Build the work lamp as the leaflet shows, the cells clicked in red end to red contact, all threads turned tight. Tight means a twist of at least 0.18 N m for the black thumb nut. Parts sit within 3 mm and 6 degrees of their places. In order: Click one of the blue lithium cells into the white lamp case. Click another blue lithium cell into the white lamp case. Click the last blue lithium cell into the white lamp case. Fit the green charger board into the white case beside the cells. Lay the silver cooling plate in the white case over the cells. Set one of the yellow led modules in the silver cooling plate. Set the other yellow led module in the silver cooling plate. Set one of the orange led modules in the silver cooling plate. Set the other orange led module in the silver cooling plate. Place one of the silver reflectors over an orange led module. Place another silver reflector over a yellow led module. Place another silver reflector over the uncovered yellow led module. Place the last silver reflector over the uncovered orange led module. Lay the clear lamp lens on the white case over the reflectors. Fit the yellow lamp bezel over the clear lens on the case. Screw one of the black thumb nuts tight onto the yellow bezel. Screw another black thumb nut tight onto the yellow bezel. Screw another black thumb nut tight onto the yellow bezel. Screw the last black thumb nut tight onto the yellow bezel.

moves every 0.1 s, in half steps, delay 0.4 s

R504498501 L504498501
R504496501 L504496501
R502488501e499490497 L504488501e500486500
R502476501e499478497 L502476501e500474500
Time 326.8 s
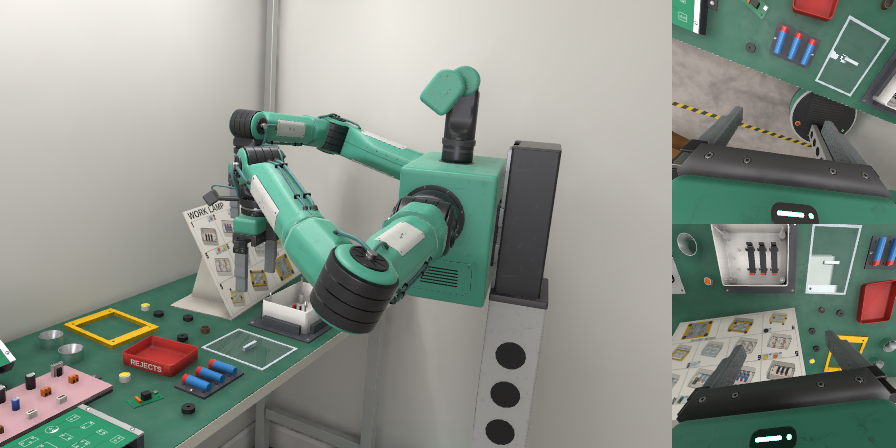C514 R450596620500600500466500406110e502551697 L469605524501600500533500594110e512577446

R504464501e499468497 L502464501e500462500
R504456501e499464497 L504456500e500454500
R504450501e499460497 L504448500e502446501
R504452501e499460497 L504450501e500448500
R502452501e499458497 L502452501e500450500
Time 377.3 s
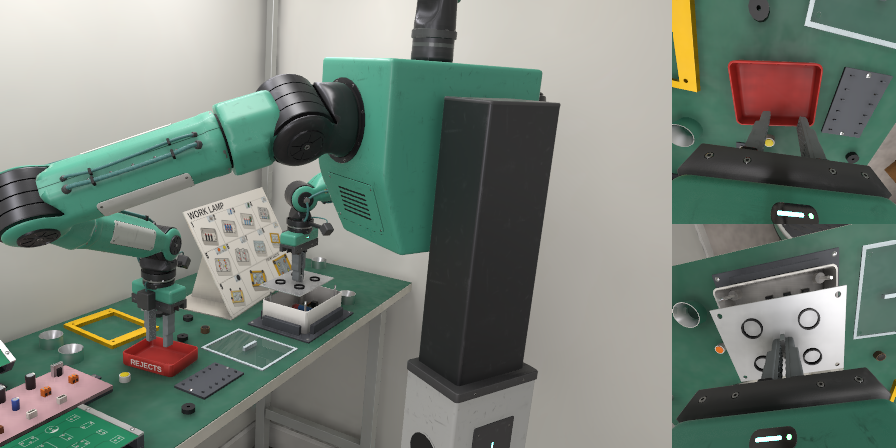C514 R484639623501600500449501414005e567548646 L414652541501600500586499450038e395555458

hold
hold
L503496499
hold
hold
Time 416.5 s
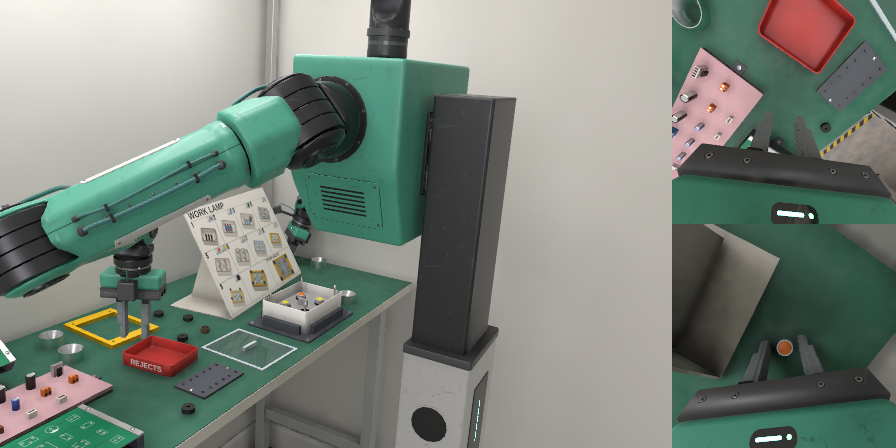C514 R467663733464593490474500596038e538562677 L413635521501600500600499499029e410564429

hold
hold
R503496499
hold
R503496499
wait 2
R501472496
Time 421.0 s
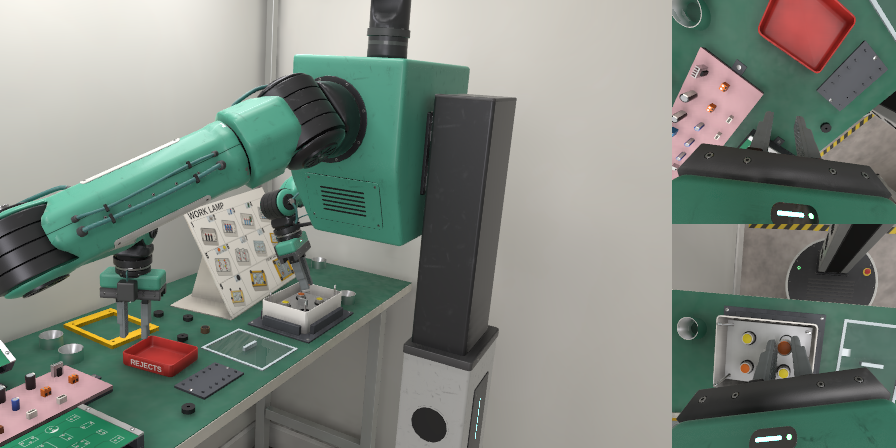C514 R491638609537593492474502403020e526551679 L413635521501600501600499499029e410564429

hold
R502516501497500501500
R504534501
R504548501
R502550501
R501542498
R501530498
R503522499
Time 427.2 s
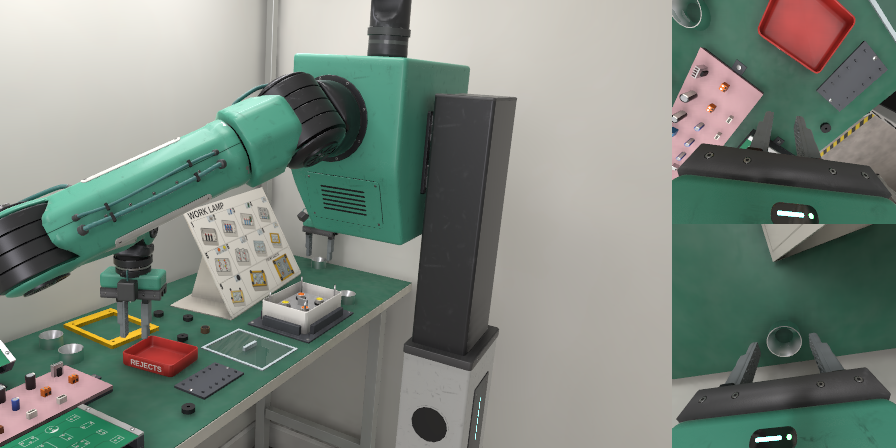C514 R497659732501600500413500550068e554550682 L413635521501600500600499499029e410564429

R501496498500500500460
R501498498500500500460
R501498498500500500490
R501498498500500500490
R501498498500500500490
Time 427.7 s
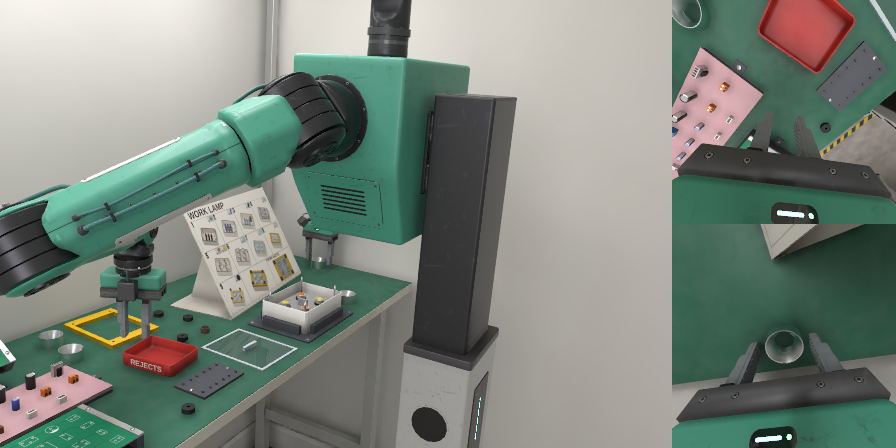C514 R497661732501600500413500550053e553551682 L413635521501600500600499499029e410564429

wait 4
R501472498
R500442496
R497408490
R490392475
R472400444
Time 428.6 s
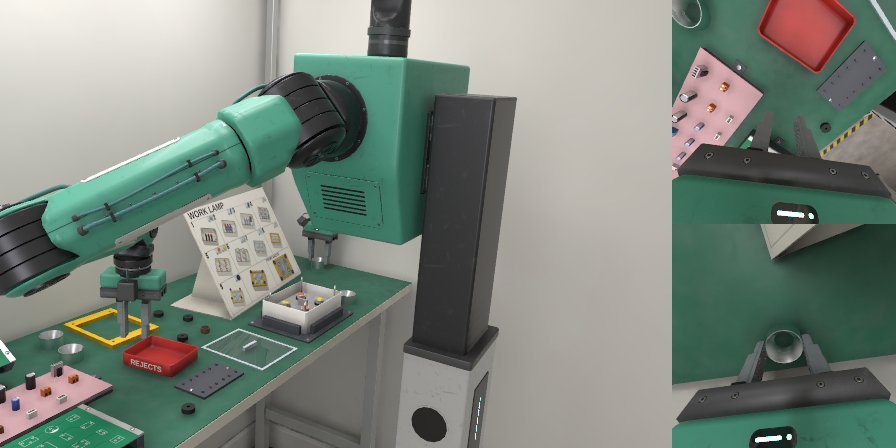C514 R497659732501600500413501550049e554550682 L413635521501600500600499499029e410564429

R454424414500500500500e520464503
R442458394e501478503
R437486386e484494502
R435498380e469504503
R437500381e460506504
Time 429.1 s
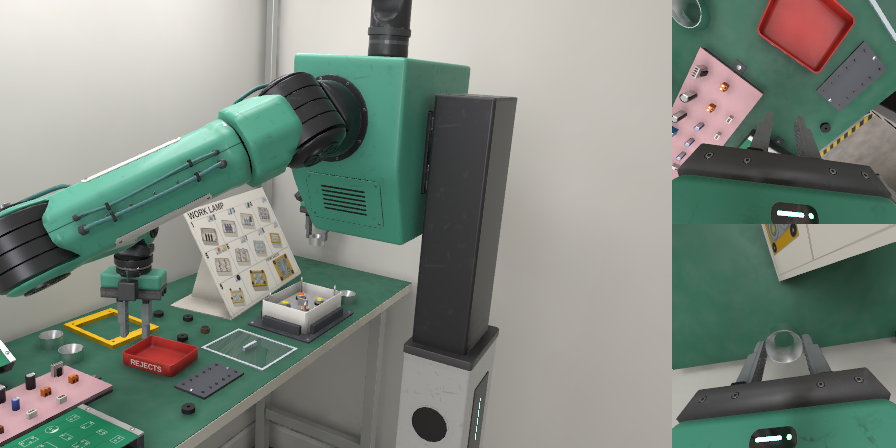C514 R491636721500600501413500550049e564538684 L413635521501600500600499499029e410564429

R437498381
R437498381
R439498386
R440498393
R454498414
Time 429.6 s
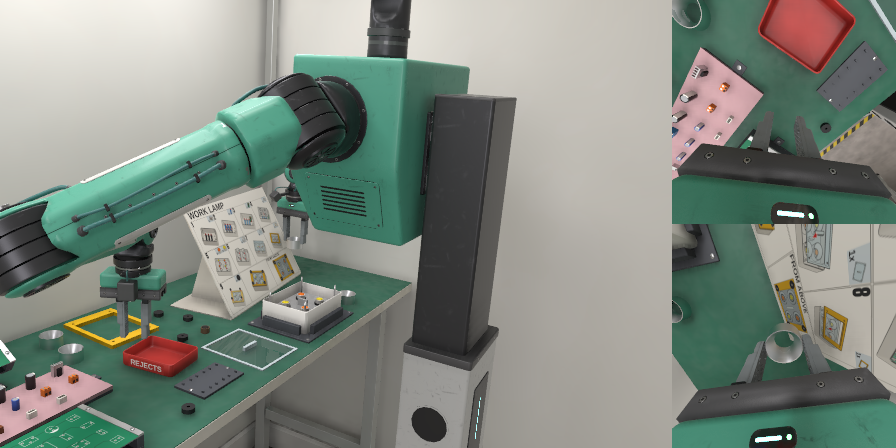C514 R474635691501600500413500550049e557538684 L413635521501600500600499499029e410564429

R470498439
R486498469499500502500
R495498490
R503500499
hold
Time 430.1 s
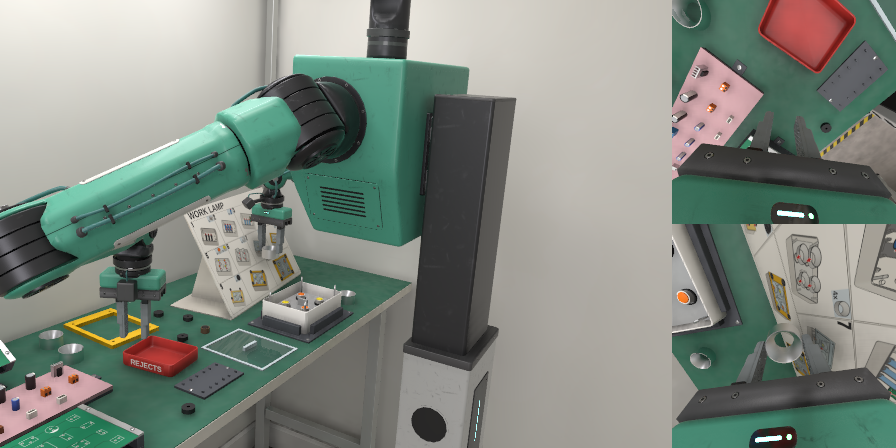C514 R461635668501600500413500550049e545541684 L413635521501600500600499499029e410564429

hold
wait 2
R502498501
hold
hold
R503498499
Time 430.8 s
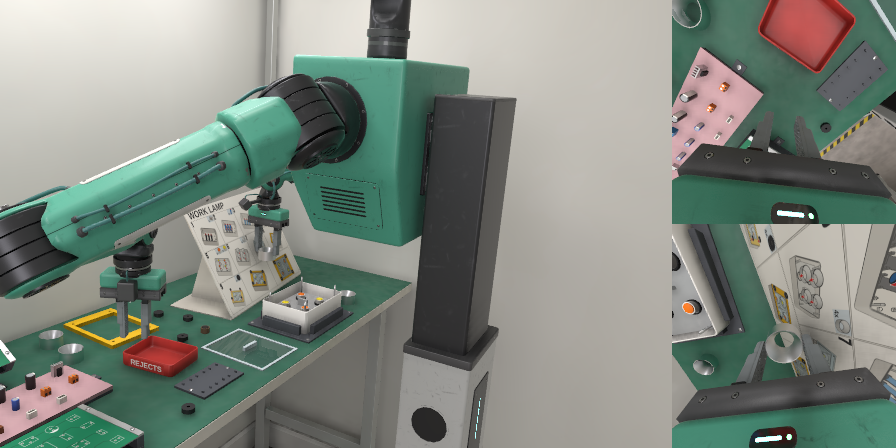C514 R460635665500600500413500550049e543542684 L413635521501600500600499499029e410564429

hold
B499500497
B494500487
B488501472
B481502457
B476503445
B472503435
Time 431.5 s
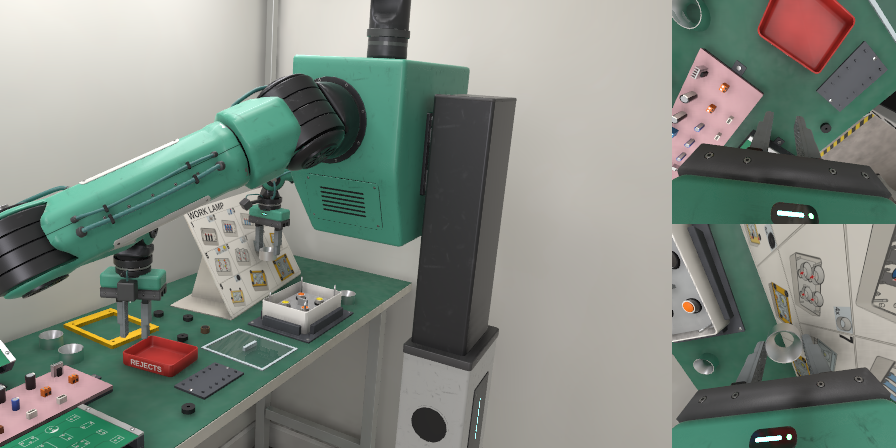C514 R462635666500600500414500551049e547542683 L413636523501600500600499498029e409564430

B470504429
B469504426
B469504426
B470504429
B472504436
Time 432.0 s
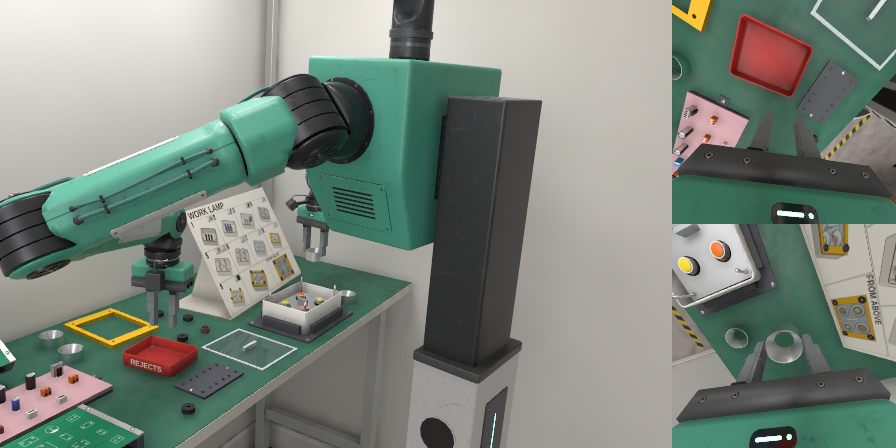C514 R504635670500600500427500568049e590542669 L427635539501600500597499477029e403564450

B477503445
B482502457
B488501471
B494500486
hold
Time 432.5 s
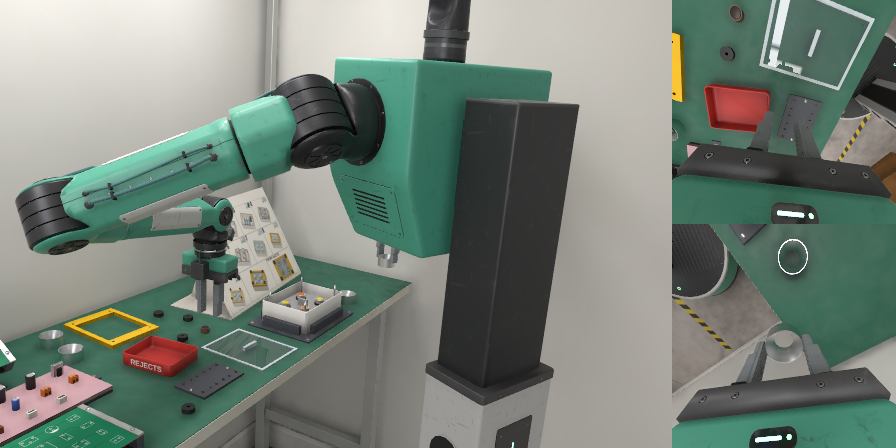C514 R553635663500600500445500584049e635542641 L446635555501600500589499454029e400564475

hold
hold
hold
hold
hold
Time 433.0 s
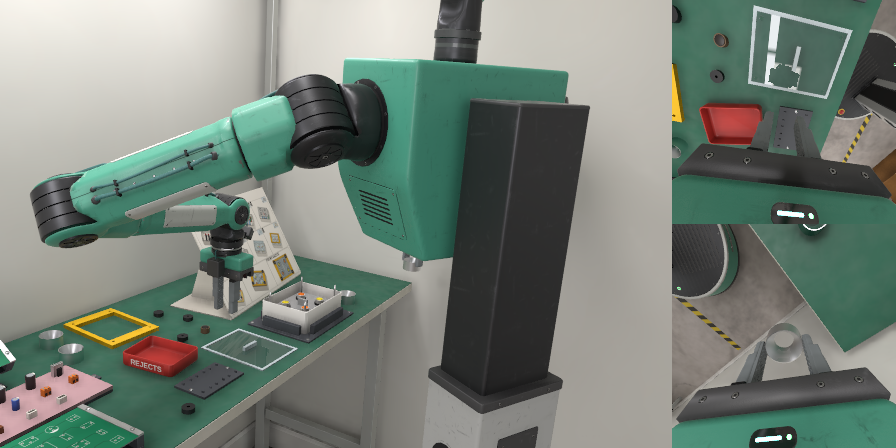C514 R563635660500600500450500587049e644542634 L450635559501600500586499449029e401564480

hold
hold
R476498489500502500500
R450498479500508500500
R416500468500524500500
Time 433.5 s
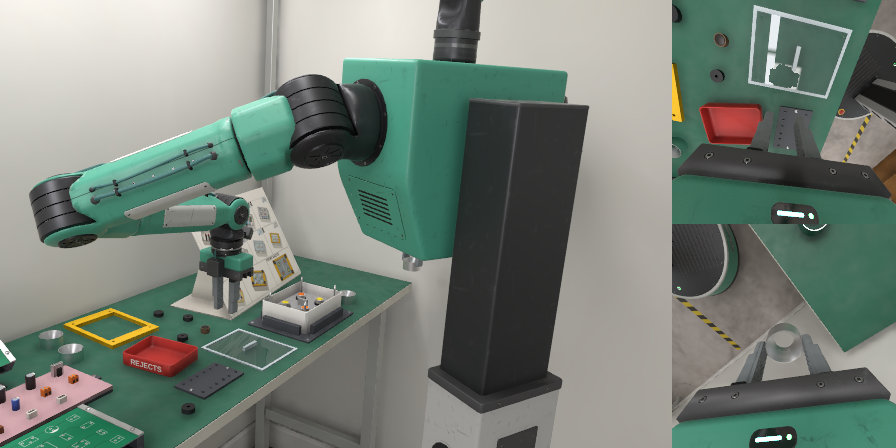C514 R563635660500600500450500587049e644542634 L450635558501600500586499449029e401564480

R393500461500542500500
R378500455500552500500
R377500452502556501500e391526522
R377500452502558501500
R377500452499558502500
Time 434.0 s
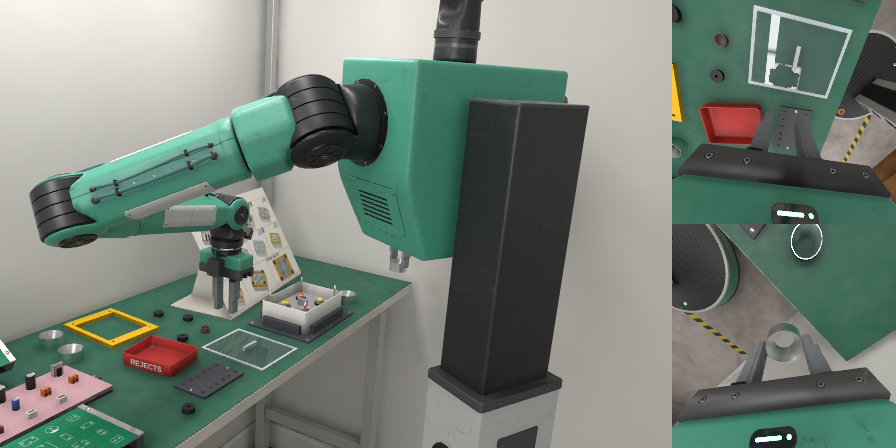C514 R547635654500600500465500594049e632546638 L450635558501600500586499449029e401564480

R377502452499558502500
R378500455500558500500
R380498456500554500500
R388500457500546500500
R412500466502530501500
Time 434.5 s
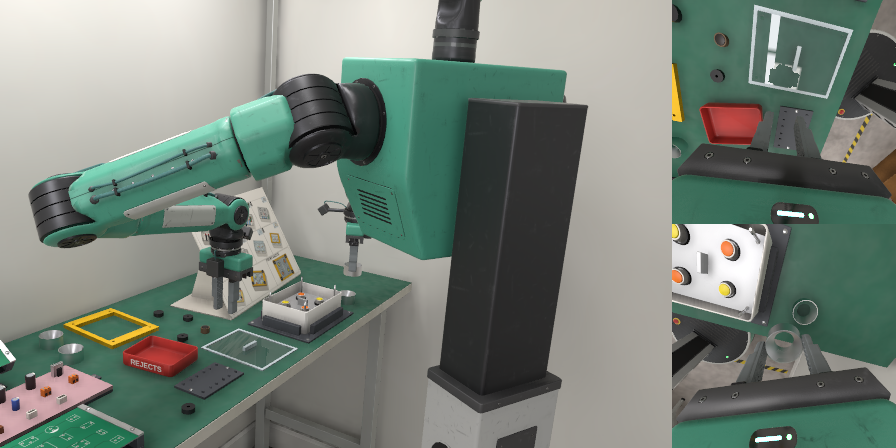C514 R514636642500600500517500599049e603554641 L450635558501600500586499449029e401564480

R441500475502516501500
R473498487
hold
hold
hold
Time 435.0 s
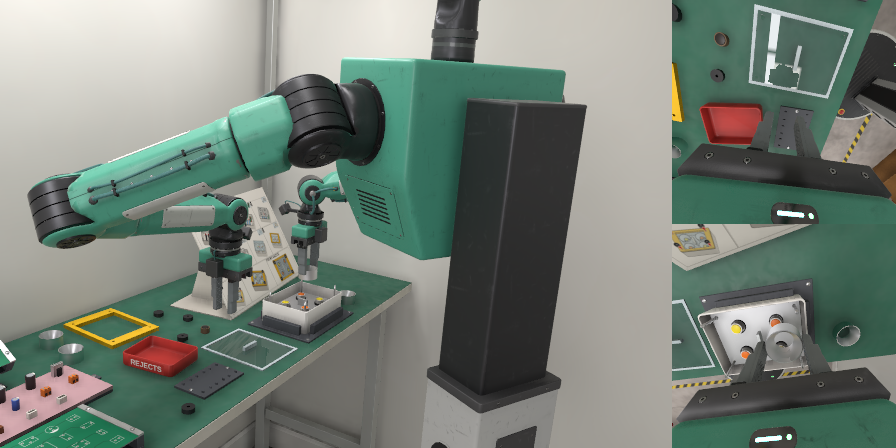C514 R487636633501600500549500587049e578559637 L449635558501600500586499449029e401564480

hold
hold
hold
R504498500
hold
hold
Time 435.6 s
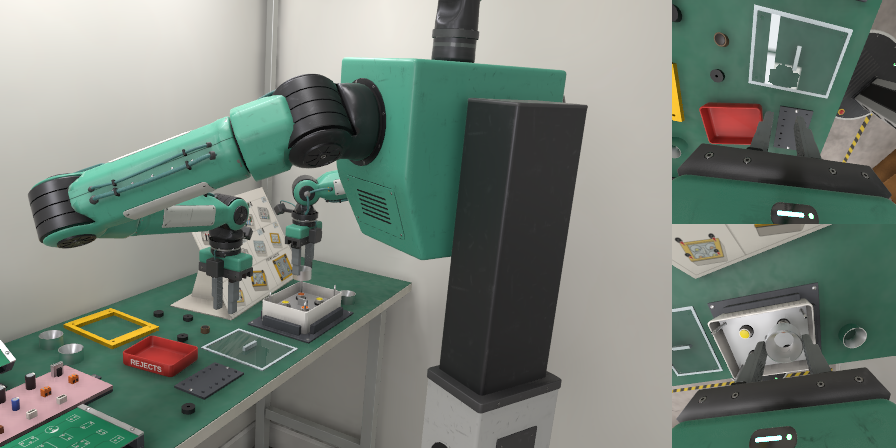C514 R486636632500600500550500587049e577559637 L450635558501600500586499449029e401564480

hold
R504516495495500496500
R507536492493500491500
R507552494
R505556498499500497500
R503548499
R503534499
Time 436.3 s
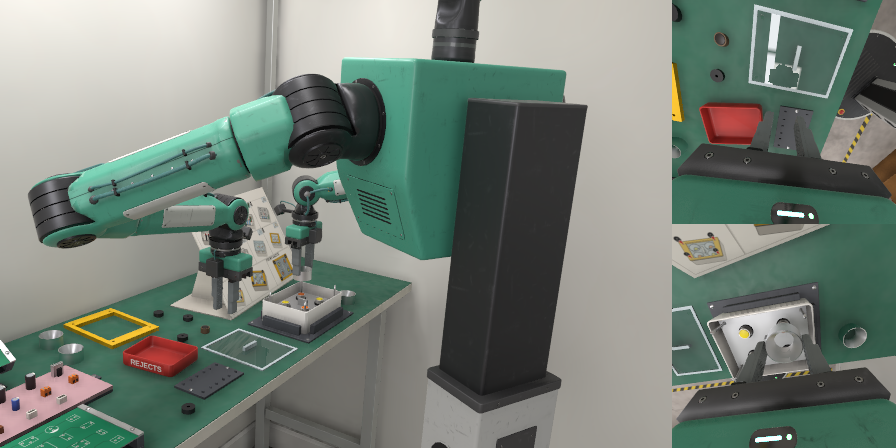C514 R487639632502600498550501587049e575561635 L450635558501600500586499449029e401564480

R503524499
R503522499
hold
R502520501
hold
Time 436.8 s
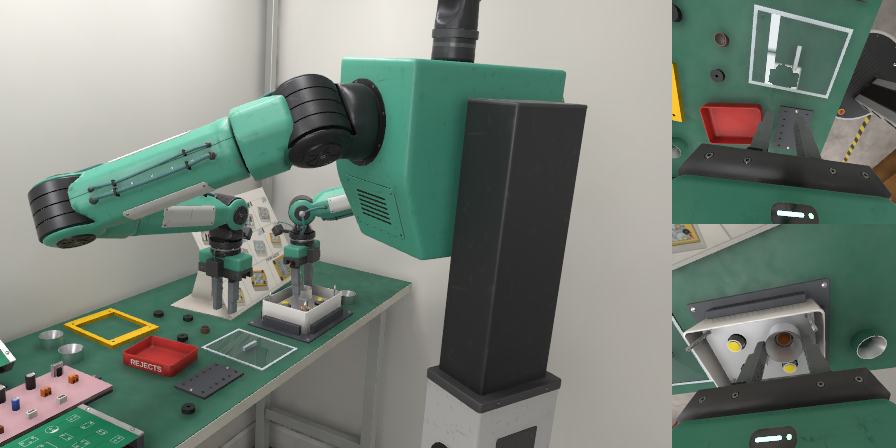C514 R487650631505600497550500587049e573566633 L450635558501600500586499449029e401564480

hold
R506500496
R506490496
R505480498
R503474499
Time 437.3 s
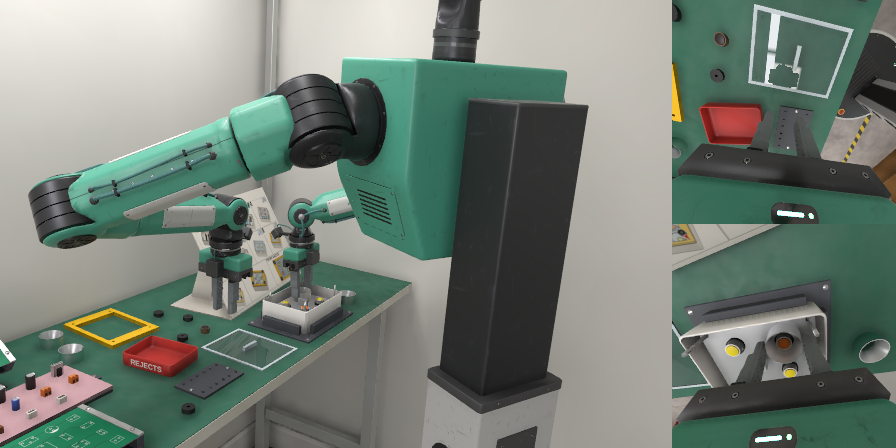C514 R487652632505600497550501587049e573566632 L450636558501600500586499449029e401564480

R503482499
hold
hold
hold
R504508500
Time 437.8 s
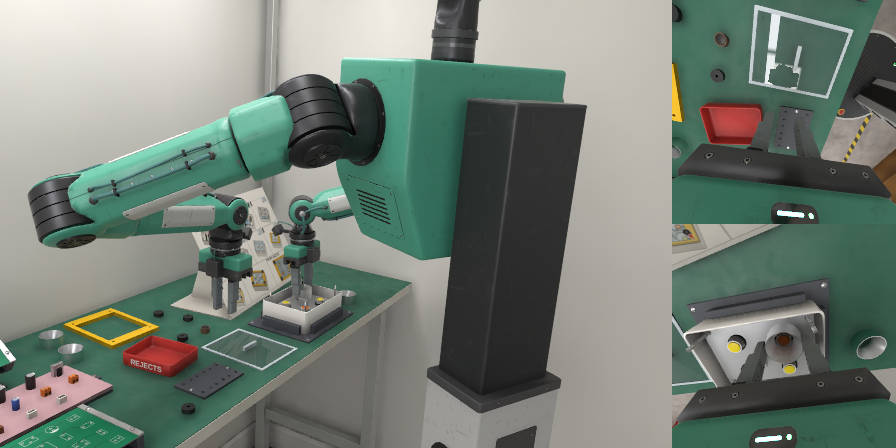C514 R487649631505600497550501587049e574565633 L450635558501600500586499449029e401564480

R505518498501500498500
R505522498
R503520499
hold
R502518501
hold
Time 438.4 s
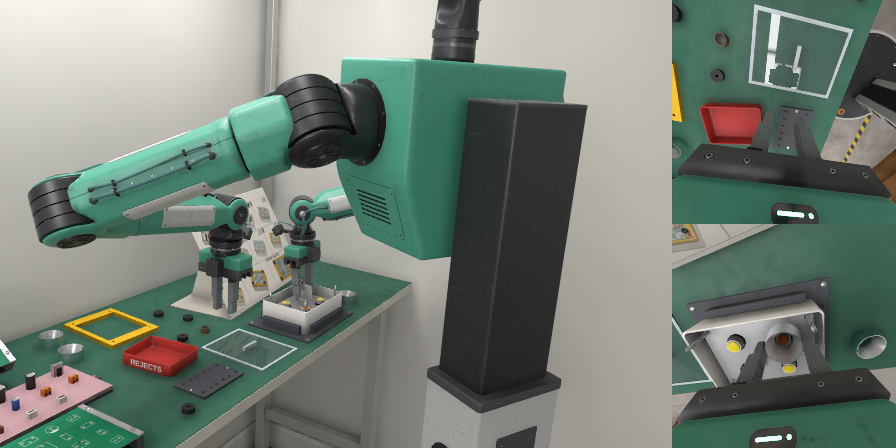C514 R487651631506600497550500587049e573566633 L450635558501600500586499449029e401564480

hold
R506498496
R506488496
R505480498
R505476498500500500500
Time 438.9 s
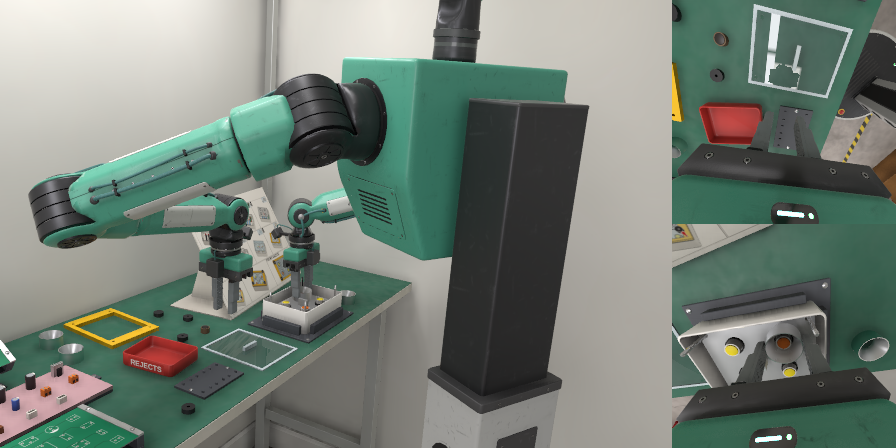C514 R487652632506600497550500587049e572566632 L449636558501600500586499449029e401564480

R504482500
R503492499
hold
hold
R503508499
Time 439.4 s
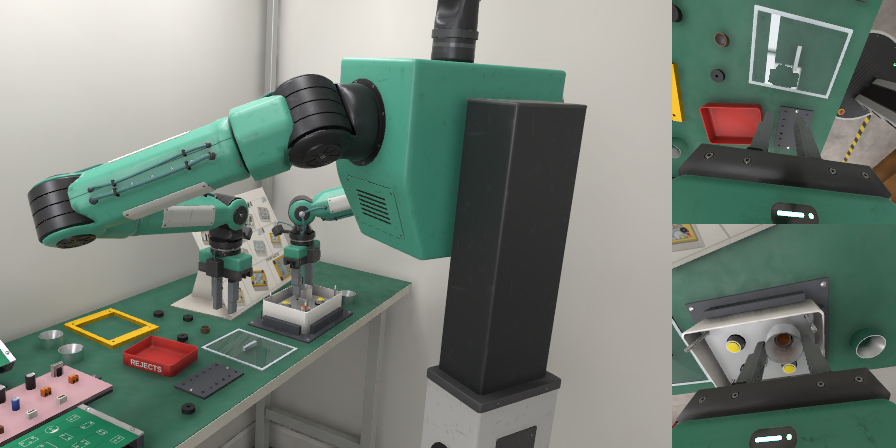C514 R488649631506600497550500587049e574565633 L450635558501600500586499449029e401564480

R501520498
R501524498
R503520499
R504516500
R505510498
